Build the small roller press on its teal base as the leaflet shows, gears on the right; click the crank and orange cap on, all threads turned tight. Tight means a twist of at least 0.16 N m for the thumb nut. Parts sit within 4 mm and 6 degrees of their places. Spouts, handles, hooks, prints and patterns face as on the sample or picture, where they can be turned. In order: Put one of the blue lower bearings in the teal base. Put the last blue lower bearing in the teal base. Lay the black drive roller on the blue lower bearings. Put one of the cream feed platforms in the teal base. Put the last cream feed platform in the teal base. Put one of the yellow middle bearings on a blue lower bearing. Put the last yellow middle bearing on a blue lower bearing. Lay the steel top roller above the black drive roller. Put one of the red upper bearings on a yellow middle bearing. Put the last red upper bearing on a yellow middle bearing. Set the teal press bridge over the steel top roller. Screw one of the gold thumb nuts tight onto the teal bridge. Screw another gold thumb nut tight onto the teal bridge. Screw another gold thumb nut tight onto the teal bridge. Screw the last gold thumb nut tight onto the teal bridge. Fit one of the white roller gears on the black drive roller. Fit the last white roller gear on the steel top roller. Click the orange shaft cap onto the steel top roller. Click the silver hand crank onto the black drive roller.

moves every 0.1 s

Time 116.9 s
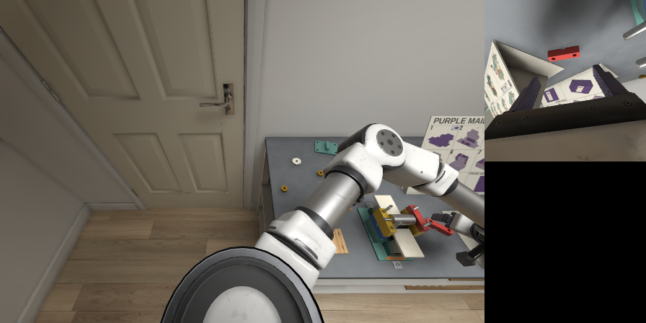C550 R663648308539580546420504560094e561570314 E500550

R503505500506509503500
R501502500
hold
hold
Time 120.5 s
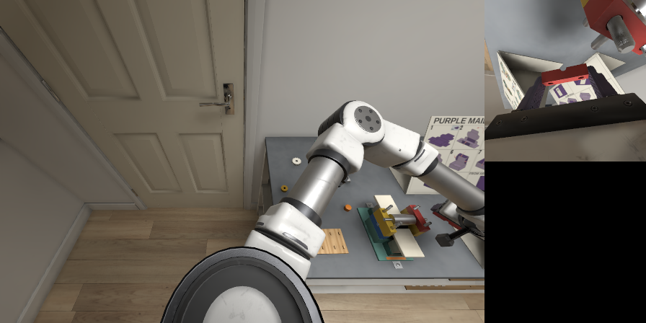C550 R654638311547580538437500578075e551563322 E500550

R459462500498523502500
R456466499499524501500
R452474499499525500500
R448483500499525499500e430492518
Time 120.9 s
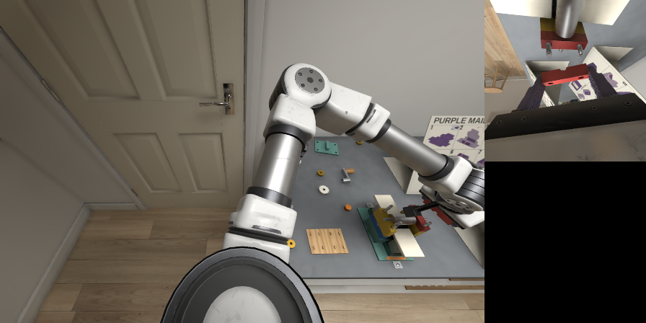C550 R634625311556581518468501595075e526551331 E500550

R447493500500523499500e429509517
R450500500501521498500
R459504500500517498500
R471503500500512498500
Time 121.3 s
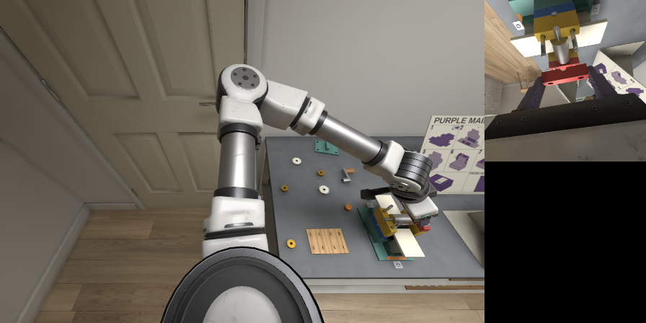C550 R615625311561579503495500600075e499553336 E500550

R485502500500507499500
hold
hold
R500500500
hold
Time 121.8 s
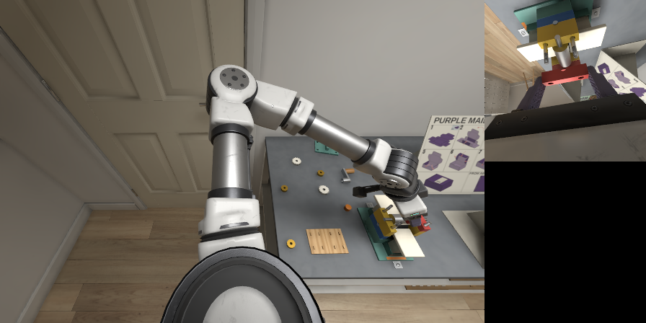C550 R613625311562579500499500600075e494553336 E500550

R498501500
R497503499
R496504499
R496504499
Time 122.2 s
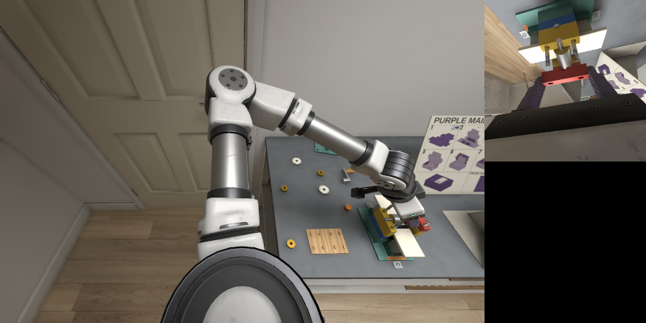C550 R612626311562579500499500600075e493553336 E500550

R496505499499499500500
R497505500
R498506500
R499506500
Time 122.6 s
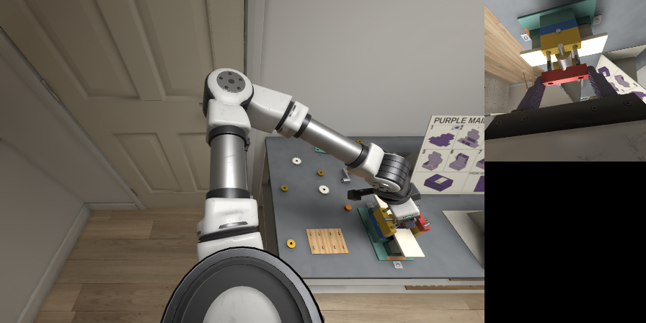C550 R611628311562579500498501600075e492555336 E500550

R500506500500500499500
R499506500499500499500
R499505501498500498500
R499505501498500498500
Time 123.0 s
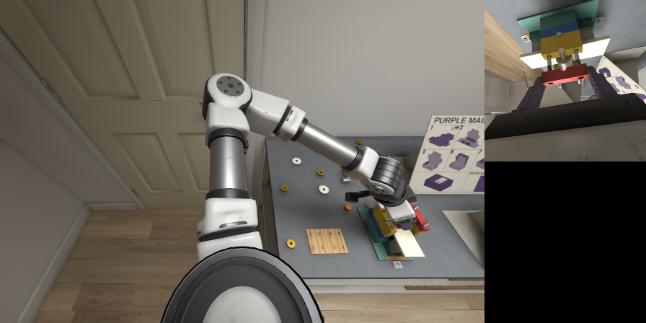C550 R611631311564577499499502600075e491558337 E500550

R498506501498500498500
R498506501498500499500
R498506501
R498506501
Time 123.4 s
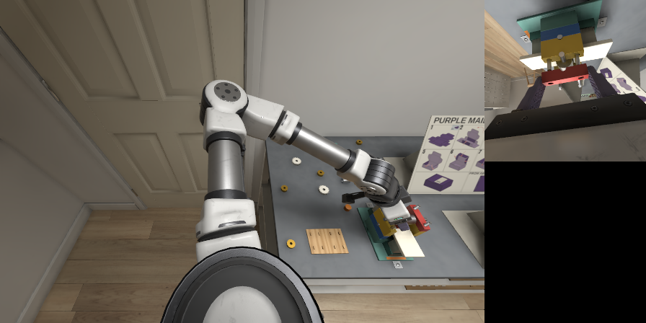C550 R611633311565576497499505600075e490561337 E500550

R498507500501499502500
R498507500502499504500
R498506500503499506500
R498506500503499505500
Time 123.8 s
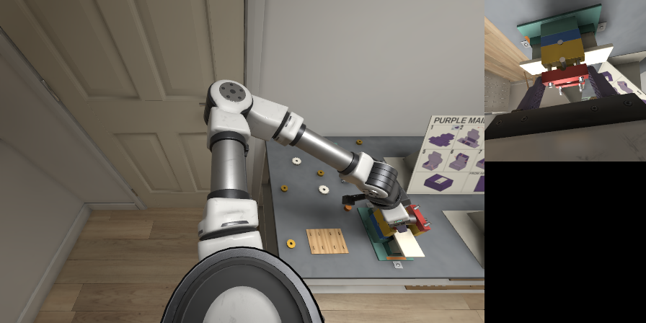C550 R611636311562578499499502600075e493560338 E500550

R498507500
R498507500
R498506500
R498505500
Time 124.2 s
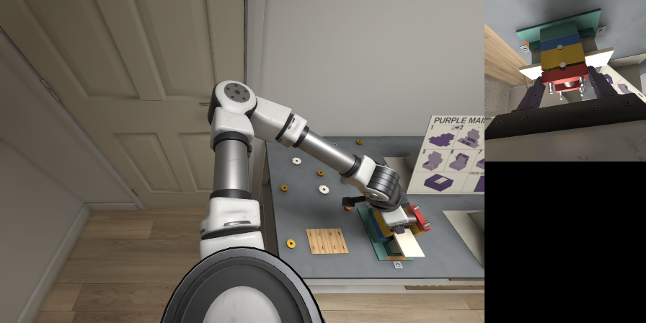C550 R611638311561579500499501600075e494562338 E500550

R498503500
hold
R498501500
hold
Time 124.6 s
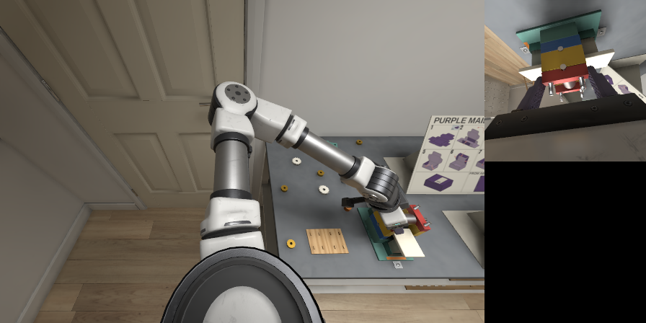C550 R611639311561579500499500600075e494562338 E500550

R500500500500500500500
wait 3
R500499500500500500513
hold
hold
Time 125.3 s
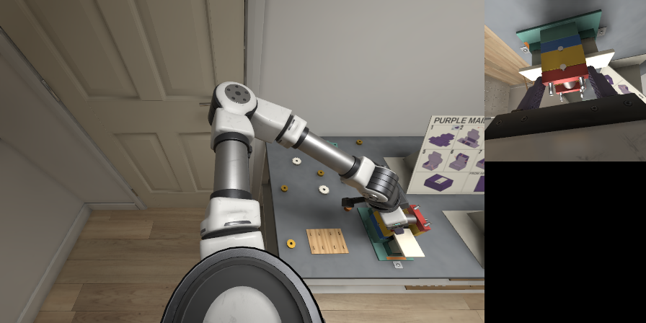C550 R611639311561579500499501600075e494562338 E500550

R500500500
hold
hold
hold
hold
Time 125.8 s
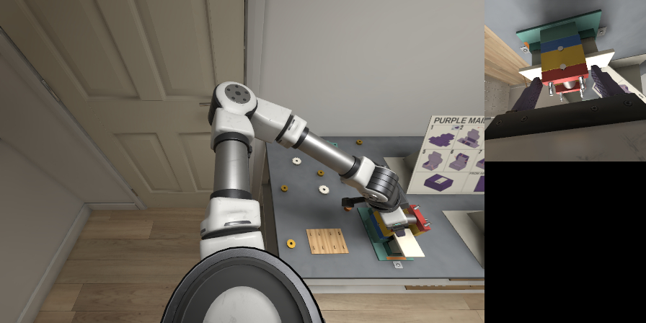C550 R611639311561579500499501600088e494562338 E500550

R495493500500500501500
R490484500
R491474500
R495470499
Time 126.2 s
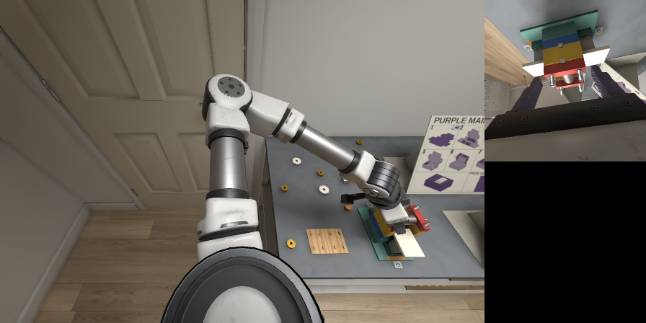C550 R608633311561580500499501600088e491556337 E500550

R499472500
R500478500
R501488500
hold
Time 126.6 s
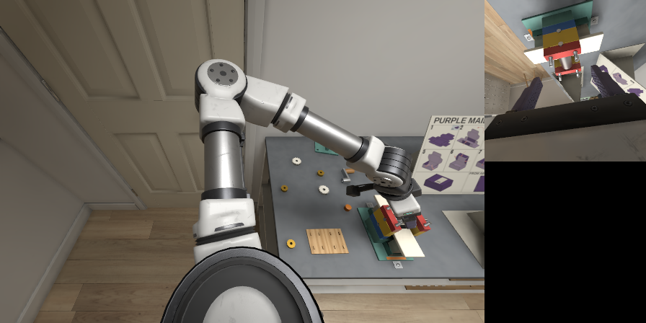C550 R607623311560580500499500600088e489550335 E500550

R500500500
hold
hold
B500497500
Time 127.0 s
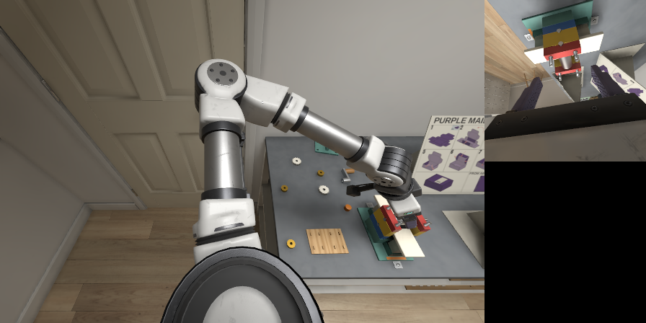C550 R607623311560580500499501600088e489550335 E500550

B500491500
B500483501
B499477501
B499471501
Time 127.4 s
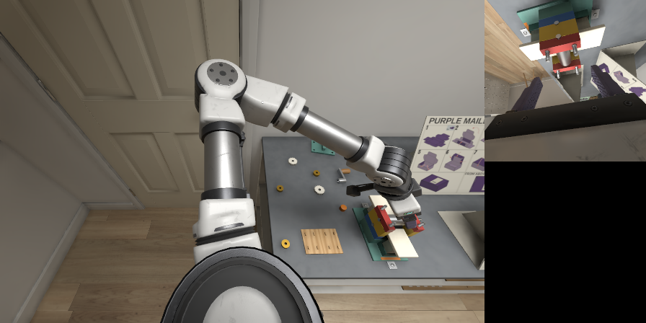C550 R607623311561580500499501600088e489550335 E500550

R501500500 B499467501
B499463501
B499461501
R500500500 B499459501
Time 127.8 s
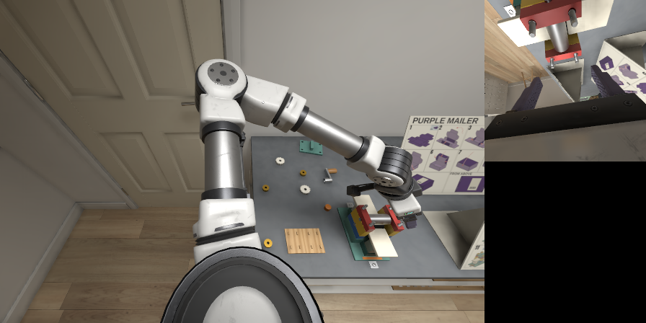C550 R608623311560580500499501600088e489550335 E500550

B499458501
B499459501
B499462501
B499465501
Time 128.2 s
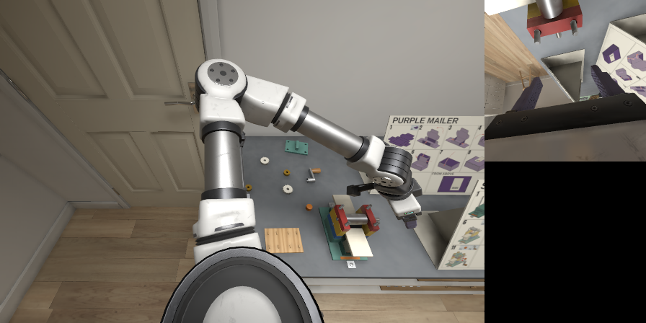C550 R607623311560580500499501600088e489550335 E500550

B499469501
B499474501
B499480501
B500486501
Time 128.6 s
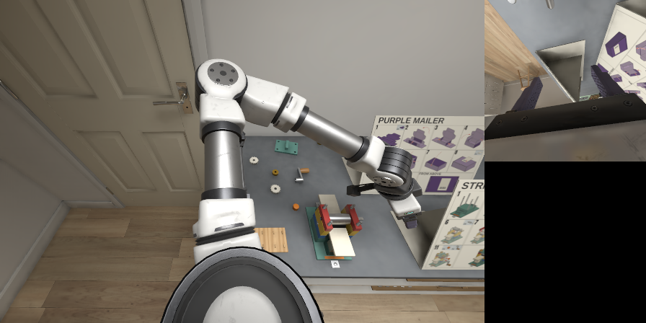C550 R607623311560580500499501600088e490550335 E500550

B500493500
hold
hold
hold
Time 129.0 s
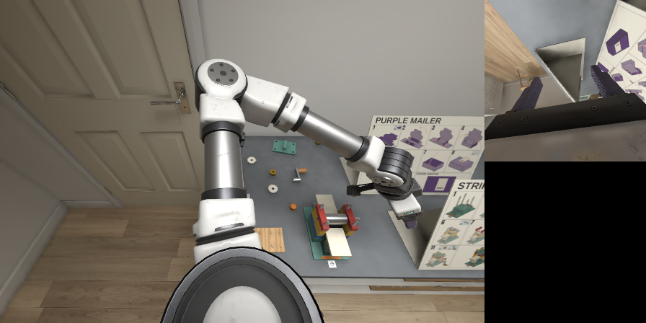C550 R608623311560580500499501600088e489550335 E500550

hold
R500501502500499500460
R495502509498497502460
R489504519496494504460
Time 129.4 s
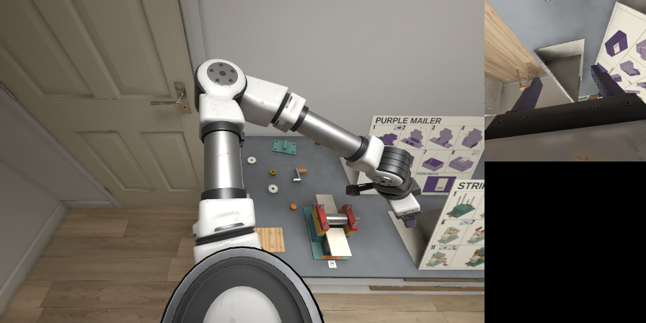C550 R607624312560580501497502600082e489550335 E500550

R482507532495490505460
R477510541493486507472
R474512547492484508500
R472512549492484509500
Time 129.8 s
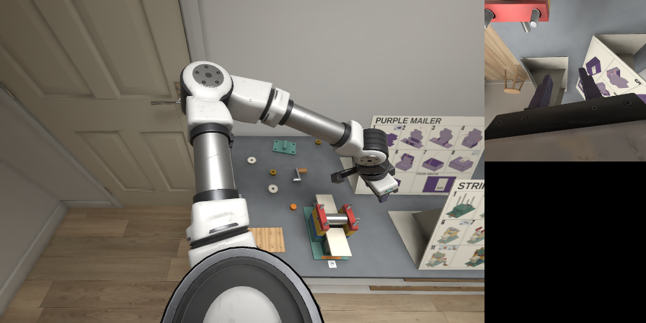C550 R598628328551586503478510597041e482551334 E500550

R472512549492484509500
R472511549492484508500
R472511549492483508500
R472511549493483509500
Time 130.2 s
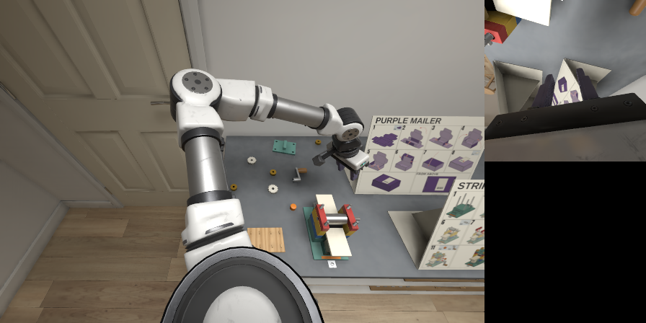C550 R586632349540592503454517587040e477554333 E500550

R472511549494483509500
R472512549494482508500
R472511549495482508500e508503503
R473511549496482509500
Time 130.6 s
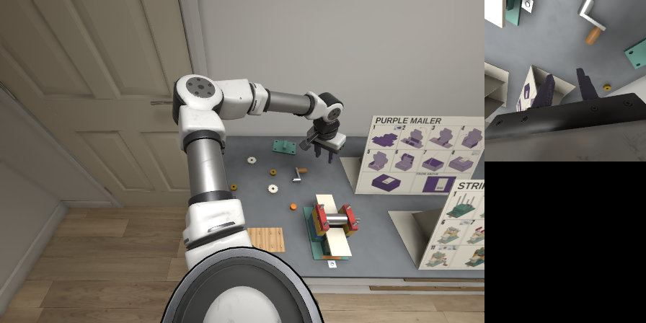C550 R575637367529596502434518573040e478557334 E500550

R472510549496482509500
R472511549496482509500
R472511549497482509500
R473510549498482509500
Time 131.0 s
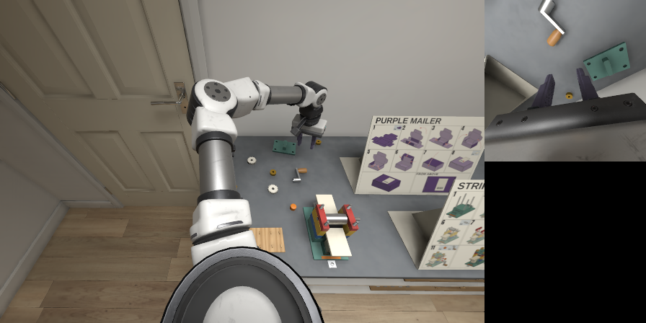C550 R564642388515599502415512552040e485561337 E500550

R473509547498482508500
R475509543498484508500
R480508534499487507500
R487505525500491505500
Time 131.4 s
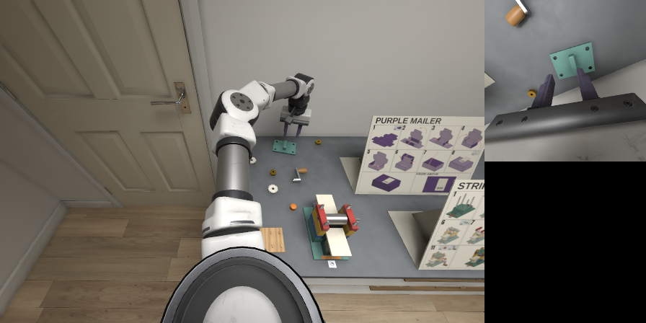C550 R552646408502600500404502527040e496568339 E500550

R493503514500495502500
hold
hold
hold
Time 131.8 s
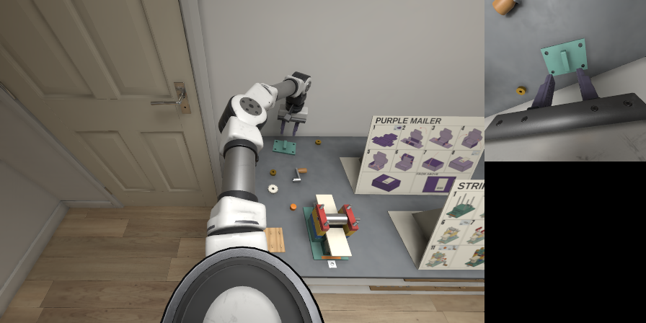C550 R550647412500600499403500523040e500570339 E500550

R500508499
R500518499
R500525499501500501500
R500526499
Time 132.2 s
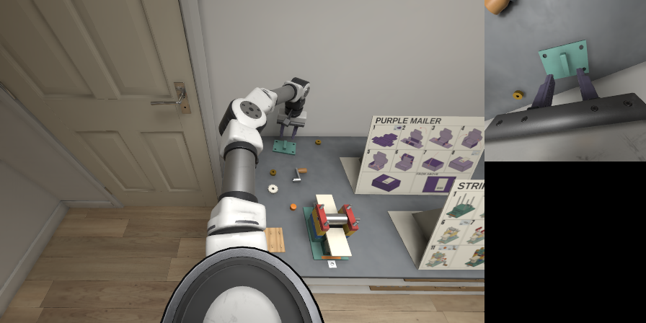C550 R550653412500600500403500523040e500573339 E500550

R500525498
R499523499
R500522500
R501519501
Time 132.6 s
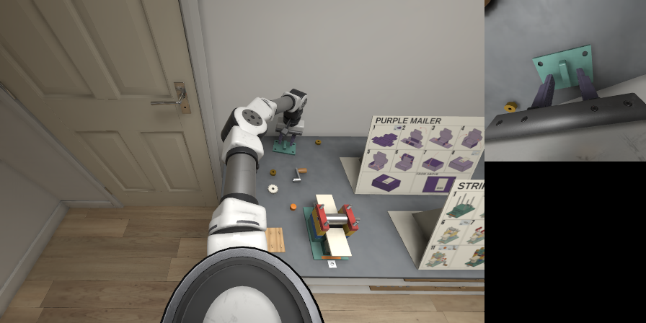C550 R550663411499600500403499523040e501579339 E500550

R500511500
R500503500
hold
hold
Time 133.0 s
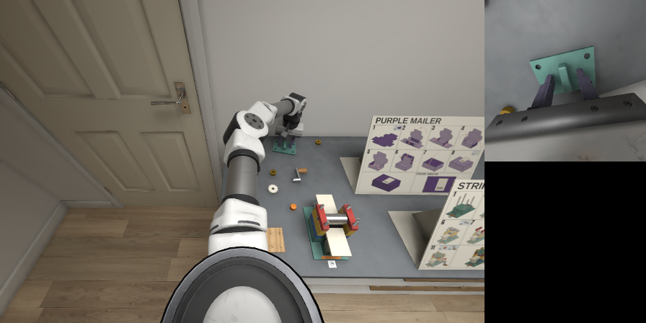C550 R550666411499600501403499523040e502581339 E500550

R500500500500501500460
hold
hold
hold
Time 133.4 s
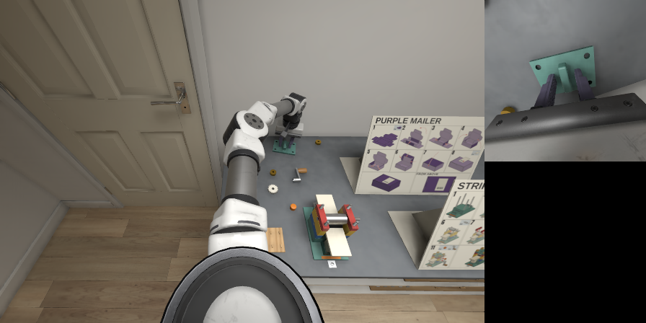C550 R550666411499600501403499524033e502581339 E500550

hold
hold
hold
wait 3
R500489500
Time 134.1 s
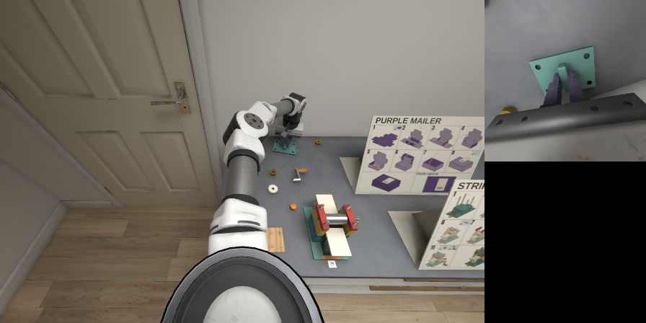C550 R550666411499600501403499524013e502581339 E500550

R501477499
R502465494500499500500e490472499
R503461486
R505463473500498500500
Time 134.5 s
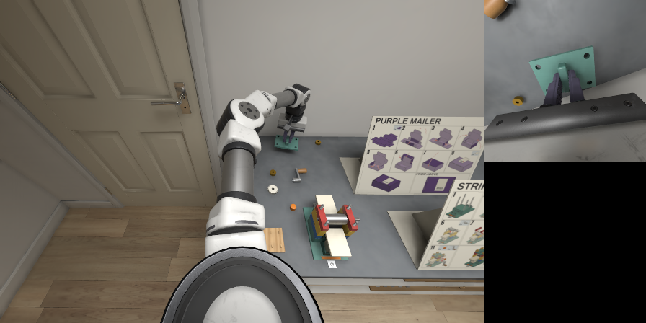C550 R550654409499600501403499523013e497571339 E500550

R509469459499497499500
R510474450499496500500
R511477447499496500500
R511478446499496500500e485466489
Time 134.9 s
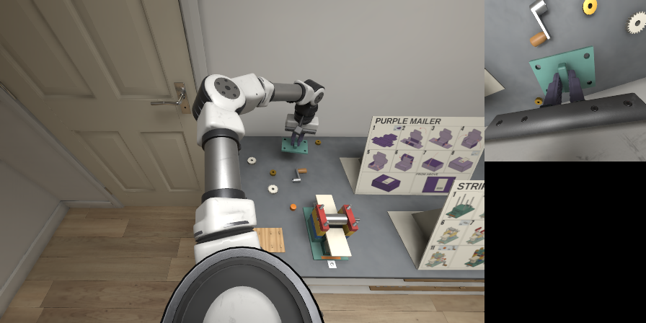C550 R554642389499600501402499518013e487556336 E500550

R511480446499496500500e484474489
R511481445499496500500e481491493
R512483445499496500500e481501496
R512484445499496500500e485505498
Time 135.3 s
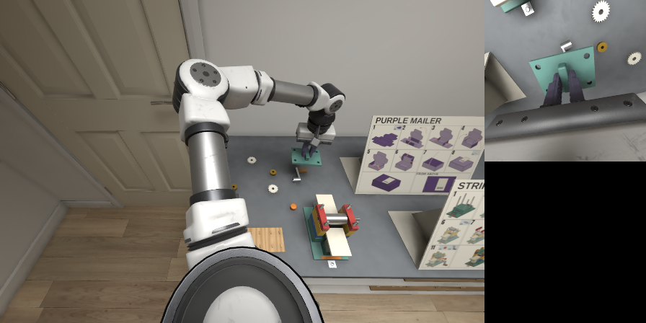C550 R559634366499600501401499512013e479549333 E500550

R512486445500497500500e491498497
R512488447500497500500e495500499
R511490449499497500500e498504501
R510492453499497500500e502502501
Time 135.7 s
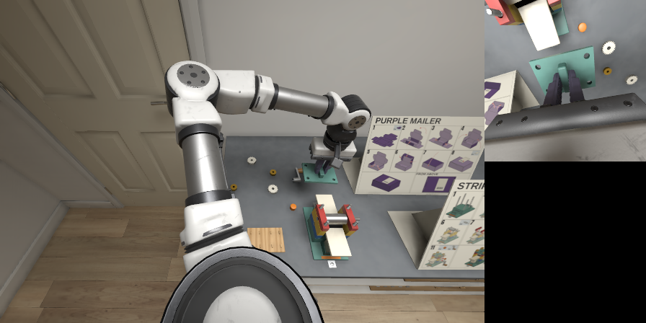C550 R564629344499600501400499507013e477550332 E500550

R510493456499497500500e505496500
R511493453499497500500e507506504
R510493451500497500500e510507505
R508494459500497500500
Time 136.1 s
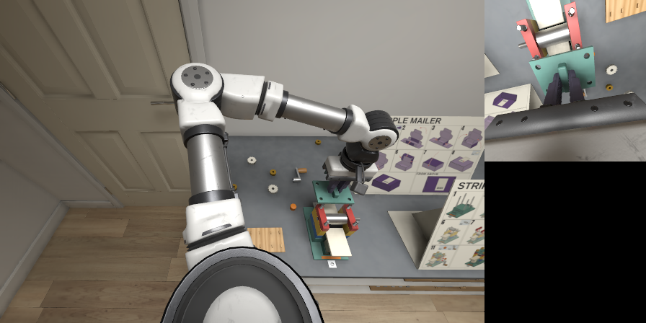C550 R568626324499600501400499503013e480551333 E500550

R506495472
R504498485499499500500
R501499495
hold
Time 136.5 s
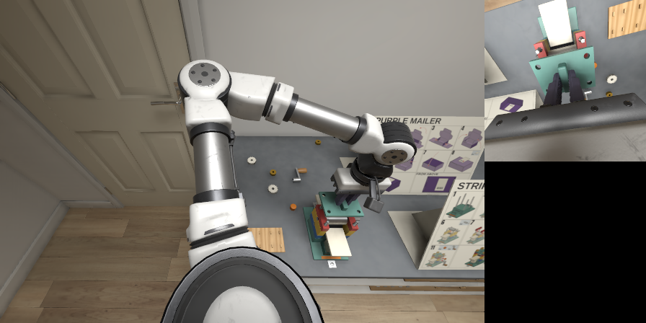C550 R569625316499600500400499501013e483550334 E500550

hold
hold
R500501498
R500502496
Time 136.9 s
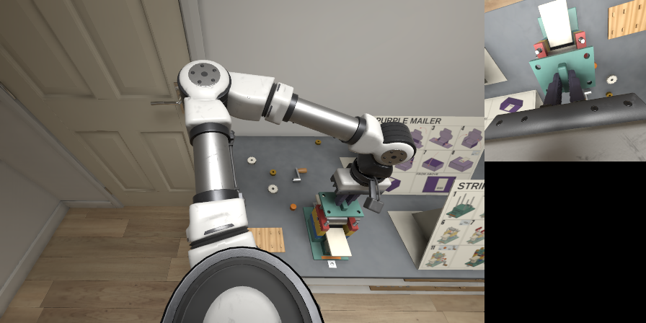C550 R569625316499600500400499501013e483550334 E500550

R500502495501500500500
R500501494
R500502494
R500502495
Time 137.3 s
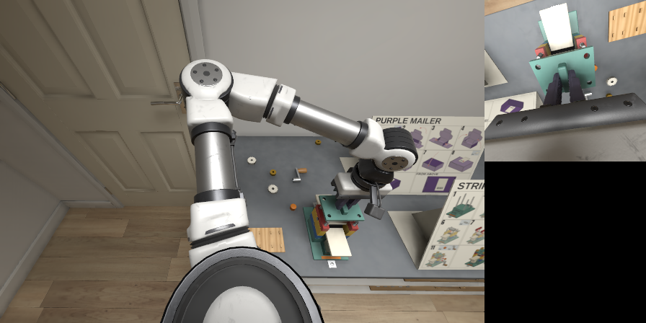C550 R569626314499600501400499501013e484550334 E500550

R500502495
R500502495
R500503496
R500504497501501501500
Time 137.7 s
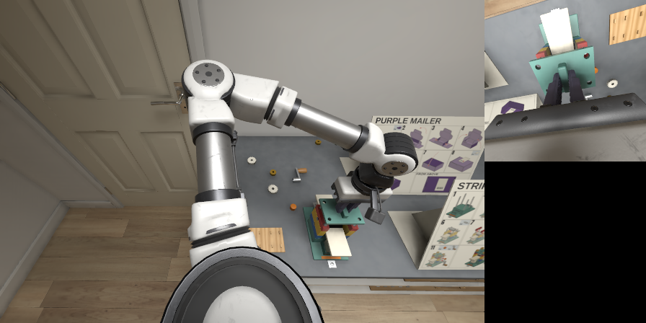C550 R569627312499600501400499501013e484550334 E500550

R500505498
R500505499500500500500
R500505500
R500505500
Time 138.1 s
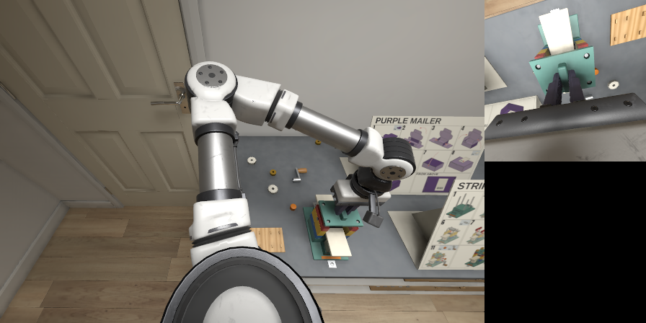C550 R569630311499600502400499501013e485551334 E500550

R500506500
R500506500
R500505500
R500504500
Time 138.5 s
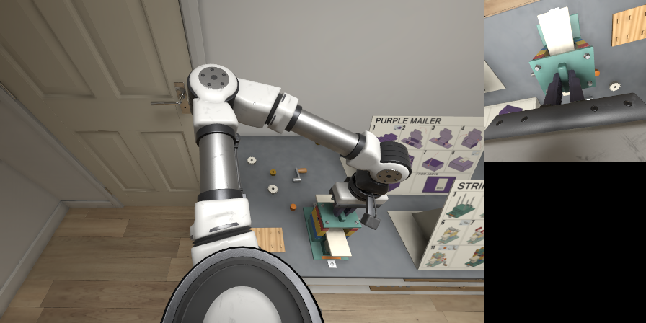C550 R569632311499600502400499501013e486552335 E500550

R500505500
R500504500
hold
hold
R500501500500500501512
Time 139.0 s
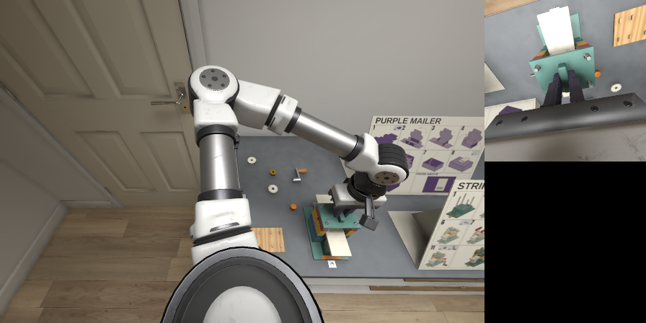C550 R569634312499600502400499501013e486553335 E500550

hold
hold
hold
hold
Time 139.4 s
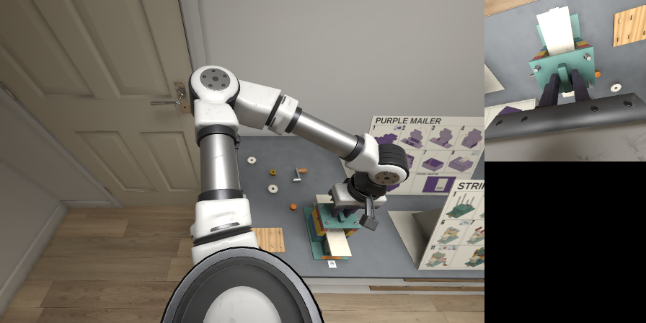C550 R569634312499600501400499501025e486553335 E500550

hold
hold
hold
R500489500
R499478500500499500525
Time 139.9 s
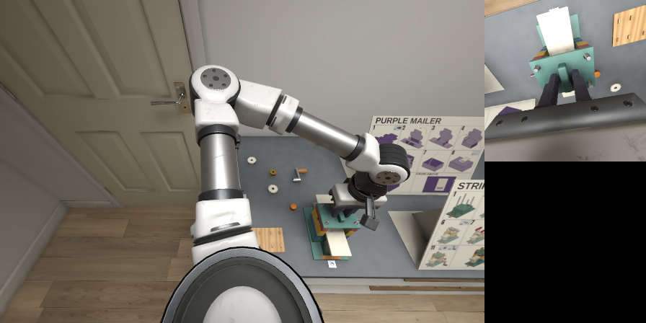C550 R569632311499600501400498501025e486552335 E500550

R494477503500492499500
R486483507500483499500e479499495
R476489512500472500500e469507495
R468494517500462500500e462503490
